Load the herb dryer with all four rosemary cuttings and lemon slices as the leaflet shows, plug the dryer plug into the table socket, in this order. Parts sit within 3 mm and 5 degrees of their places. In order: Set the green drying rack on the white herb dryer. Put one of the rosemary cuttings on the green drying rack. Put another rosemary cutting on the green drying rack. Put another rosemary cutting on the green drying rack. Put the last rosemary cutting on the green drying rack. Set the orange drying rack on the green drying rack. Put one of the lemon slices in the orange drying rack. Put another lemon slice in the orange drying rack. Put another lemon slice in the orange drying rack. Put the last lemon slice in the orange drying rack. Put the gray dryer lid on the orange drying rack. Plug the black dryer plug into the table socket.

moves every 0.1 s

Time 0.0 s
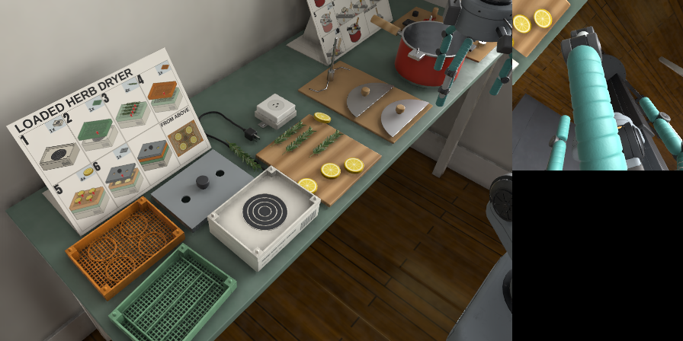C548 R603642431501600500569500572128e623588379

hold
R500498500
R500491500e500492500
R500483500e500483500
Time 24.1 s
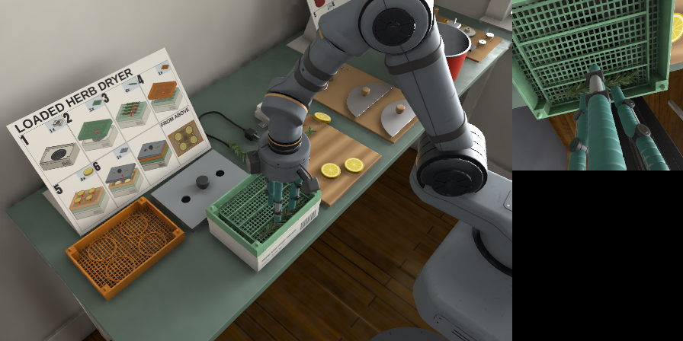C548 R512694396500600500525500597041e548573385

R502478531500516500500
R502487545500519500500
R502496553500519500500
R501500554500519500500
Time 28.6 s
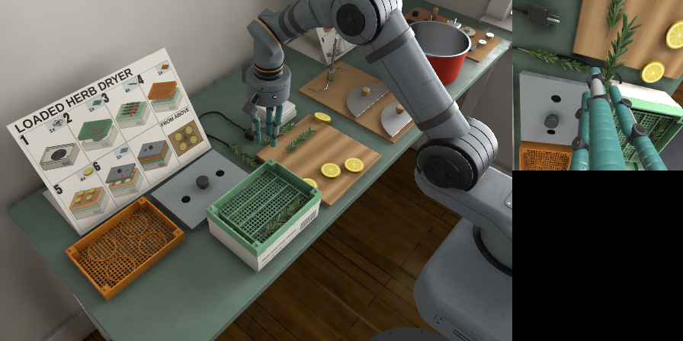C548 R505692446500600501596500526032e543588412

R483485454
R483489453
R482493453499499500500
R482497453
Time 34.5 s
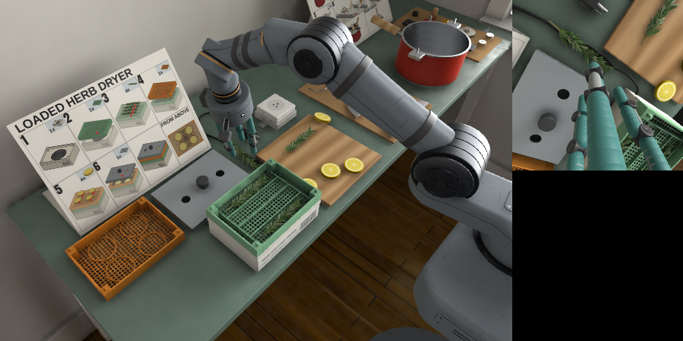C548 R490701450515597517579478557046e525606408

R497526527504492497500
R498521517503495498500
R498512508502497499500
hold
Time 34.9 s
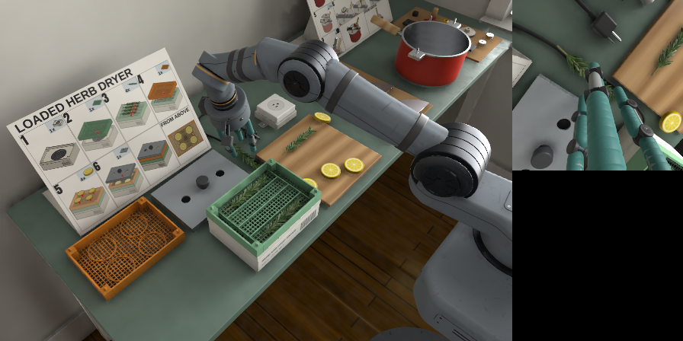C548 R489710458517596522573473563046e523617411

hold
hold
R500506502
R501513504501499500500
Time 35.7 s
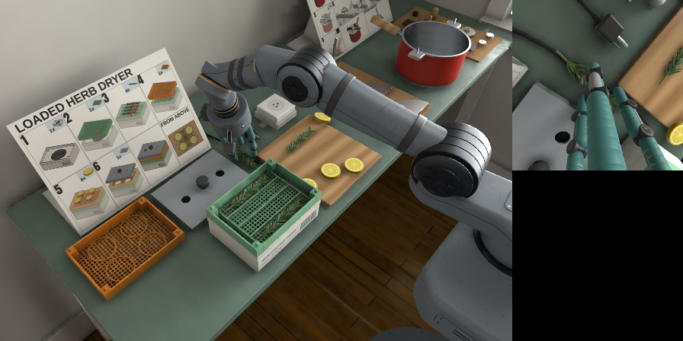C548 R490716460517596523572472563046e522620412

hold
hold
R500500500
hold
R500500500500500500484
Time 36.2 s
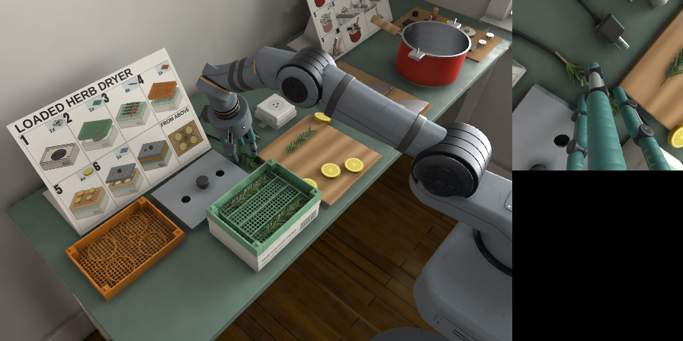C548 R490717460517596523572472563046e522621413

hold
hold
hold
hold
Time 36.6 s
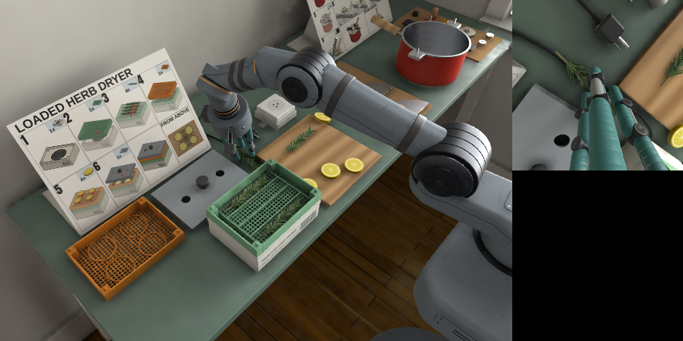C548 R490717460517596523572472563032e522621413

hold
R500489499499497500500
R500478498498493499500
R502471492496487499500
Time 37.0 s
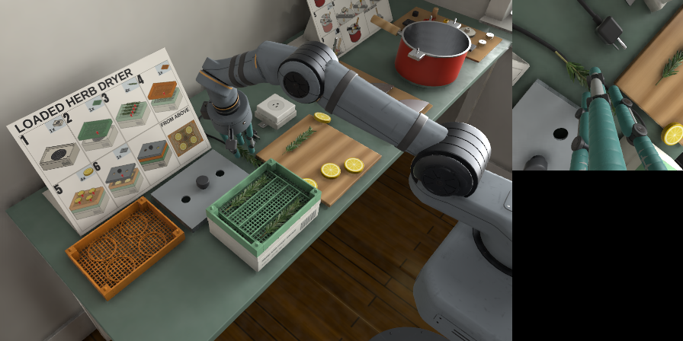C548 R490713460516596523569473567032e523617412

R503470485494480498500
R504467481493475498500
R505466478492473497500
R506466475491472497500
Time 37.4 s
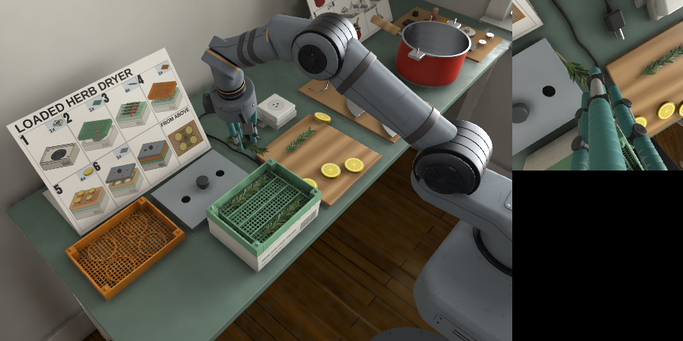C548 R491698452511598519540479589032e529601409

R506469472491471497500
R507475468492471498500
R507482464493471499500
R508490460494470500500
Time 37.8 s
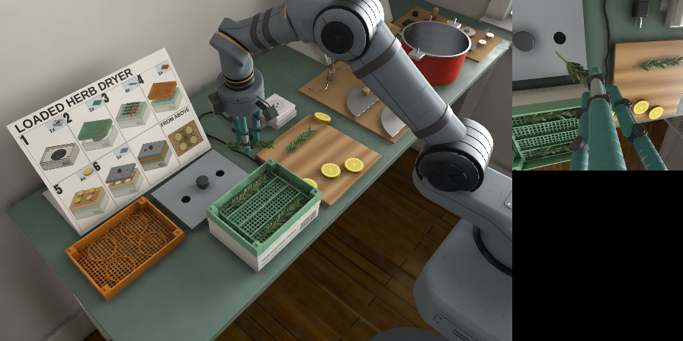C548 R494687438506599512497489599032e536588403

R508495457494470500500
R509499456494471500500
R509501457494471500500
R508502462494472500500
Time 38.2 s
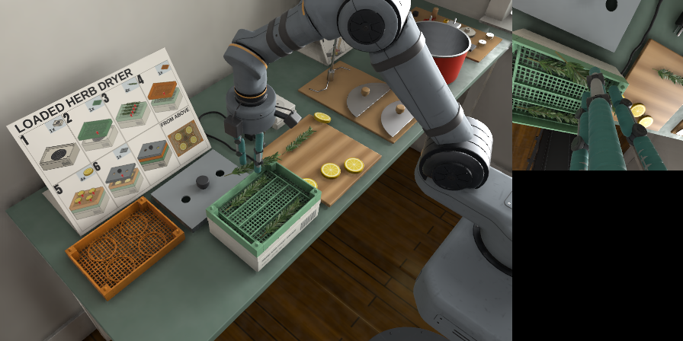C548 R498686420501600506454495589032e543580396

R507504467494474501500
R505508474495480501500
R504510481497487501500
R502507490498493500500
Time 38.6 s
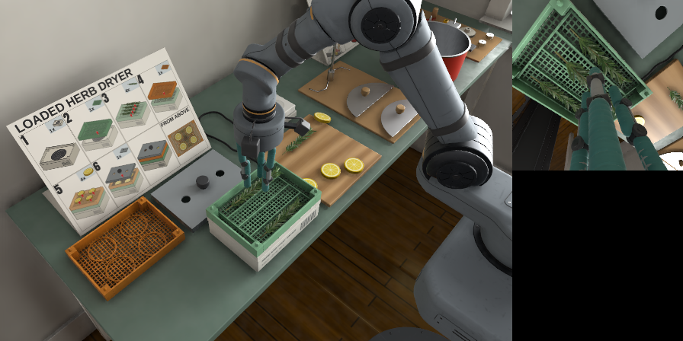C548 R500689408499600500429499570032e545578393

hold
hold
hold
R499508500
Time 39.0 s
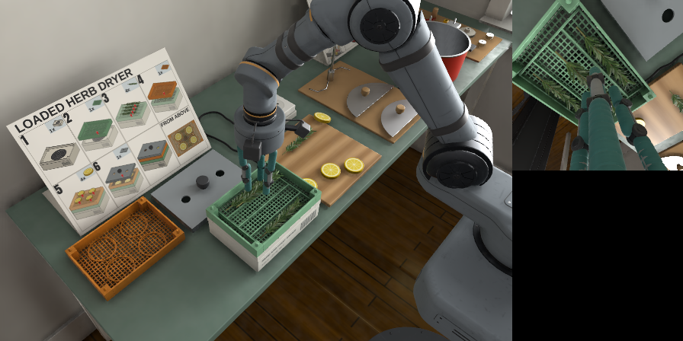C548 R500690407499600499427500569032e545578393

R499516499500499500500
R499518499
R499515500
R500511500
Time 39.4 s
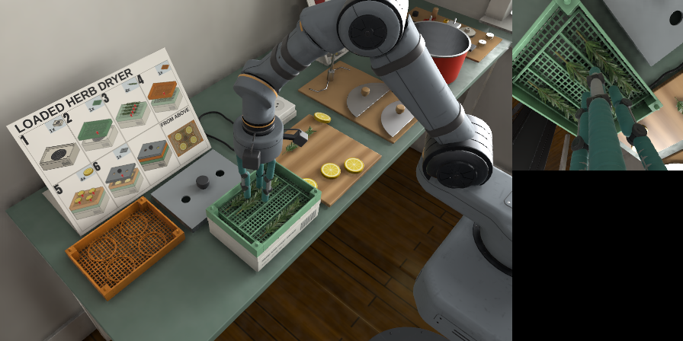C548 R500697407499600499427500568032e541581394

R501508500
R501504500
hold
hold
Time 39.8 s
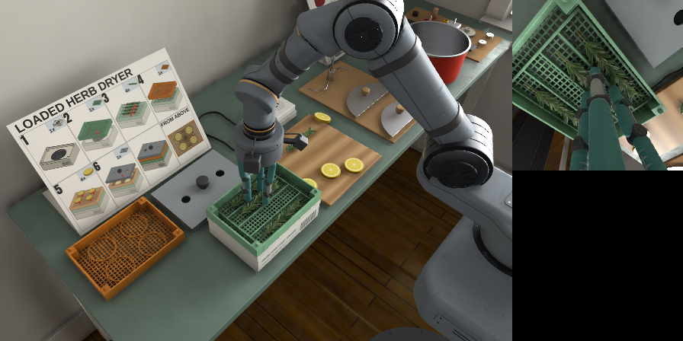C548 R500699407499600499427500568032e540582394

R500500500500500500504
hold
hold
hold
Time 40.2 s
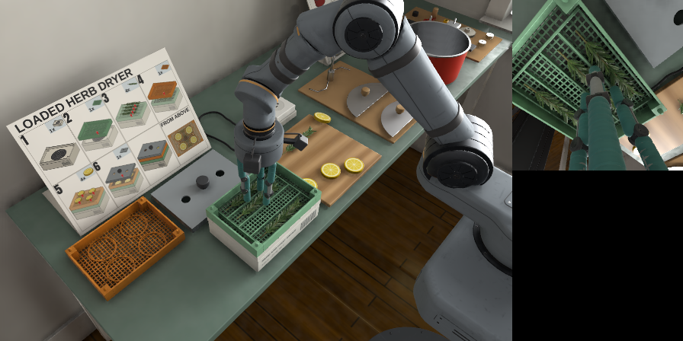C548 R500699407499600499427500568036e540582394

hold
hold
R500489500500501500511
R501478502500502500500
R506474512500508500500
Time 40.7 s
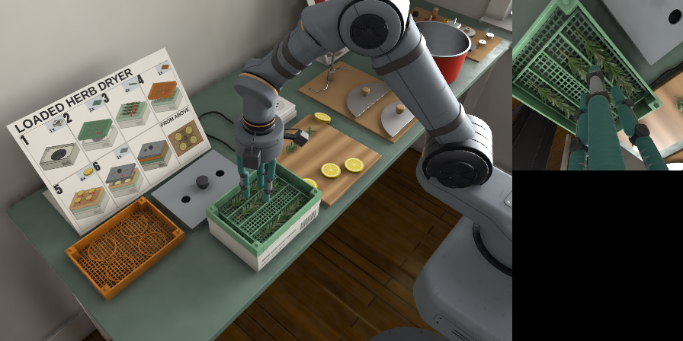C548 R500694407499600499428500569041e543580394

R512477524500515499500
R517486535499519499500
R520495542500519499500
R522500545500518499500
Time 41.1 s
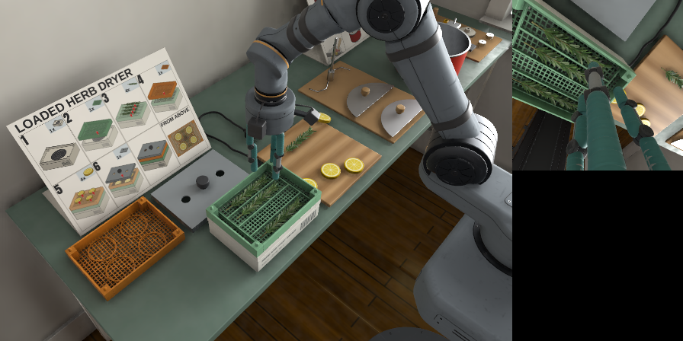C548 R507687421499600499448501585047e550578400

R521501545500518500500
R521503545500518500500
R522505545501518499500
R521511544501518499500
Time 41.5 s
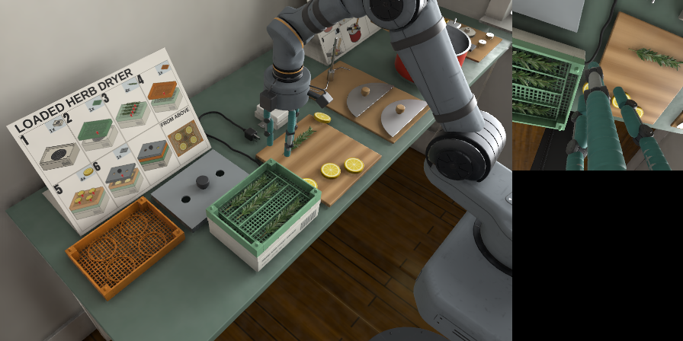C548 R516688441500600499473501596047e554580411

R520517542501518500500
R519524540501518500500
R518527538501518500500
R516528535501517500500
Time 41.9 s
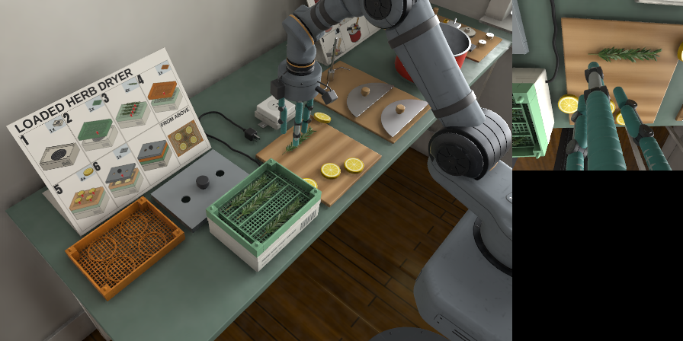C548 R525698458500600499500501600047e556588424

R515527533501516500500
R513522527501513500500
R510516520501509500500
R504508510
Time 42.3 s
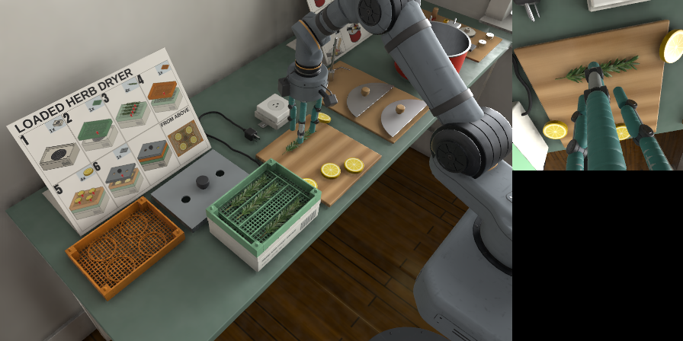C548 R531708470501600499520501598047e558597434

R501502503501501501500
hold
R500500500501500500500
hold
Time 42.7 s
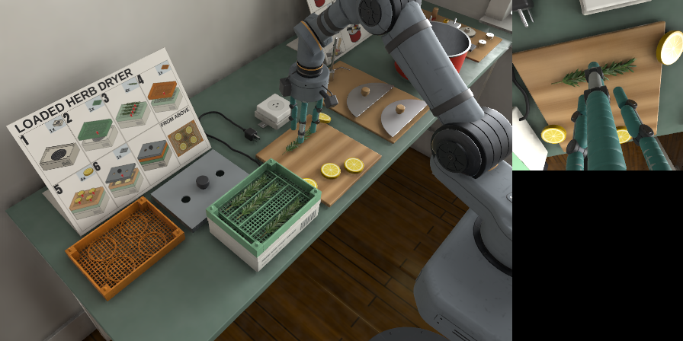C548 R531709471500600500521500598047e558597434

hold
R500506499
R500512499
R499514500
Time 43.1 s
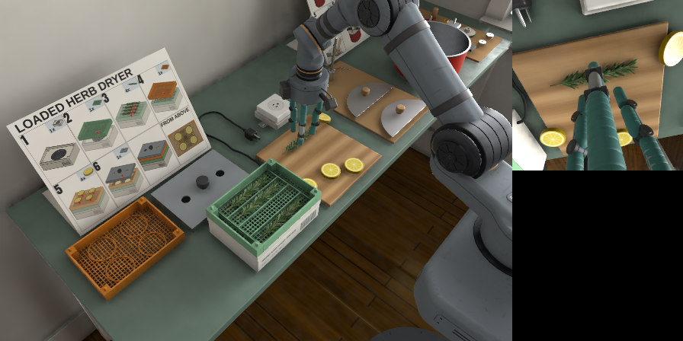C548 R531711471500600500521500598047e557598434

R499512501
R500509500
R501507500
R500504500
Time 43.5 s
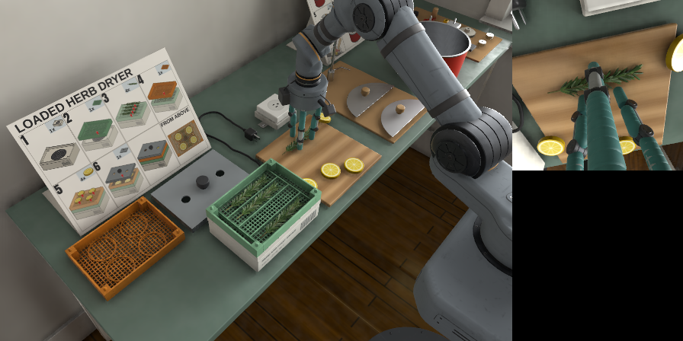C548 R531716471500600500521500598047e556601436

hold
hold
R500500500500500500484
hold
hold
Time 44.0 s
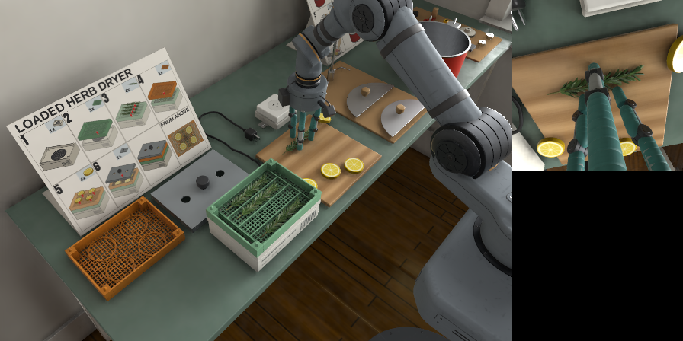C548 R531716471500600500521500598041e556601436

hold
hold
hold
hold
hold
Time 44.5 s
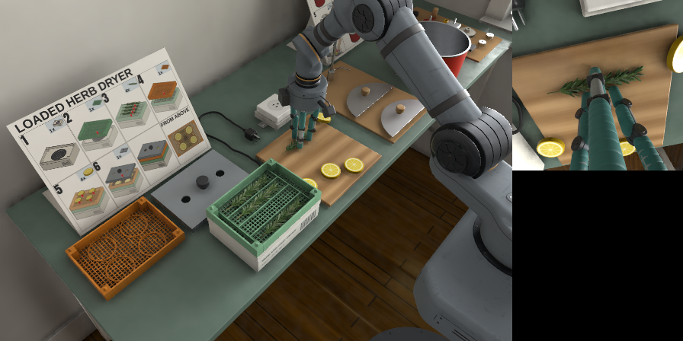C548 R531716471500600500521500598032e556601436

R500488498
R499476495
R495467485500501500500
R492464473
